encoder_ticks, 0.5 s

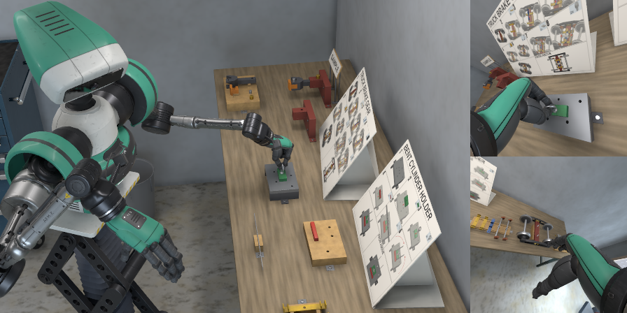R joints 52 78 -6 104 81 -101 15, 406 -437 487, 0 0 -100, 100 0 0, 96, tips 15 -12 123, 21 106 124, 4 106 125, -13 107 122, -28 104 102. L joints -12 41 11 110 11 -80 61, 397 485 81, 1 0 -100, -58 -82 -1, 0, tips 10 -42 122, 17 -47 124, 6 -45 62, -10 -41 56, -22 -41 51. Torso joints 386. Base. Camera 937 -1314 1425, -30 77 -57, 94 34 -4
2641,2940,1980,3228,2971,901,2218,96,15,-12,123,21,106,124,4,106,125,-13,107,122,-28,104,102,1915,2516,2171,3299,2168,1138,2736,0,10,-42,122,17,-47,124,6,-45,62,-10,-41,56,-22,-41,51,386,0,0,2048

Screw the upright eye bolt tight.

2643,2940,1978,3227,2970,900,2217,96,15,-12,123,21,106,124,4,106,125,-13,107,122,-28,104,102,1730,2671,2284,3258,2598,1471,2214,0,19,-68,109,23,-20,108,6,-45,62,-11,-43,55,-21,-41,50,386,0,0,2048
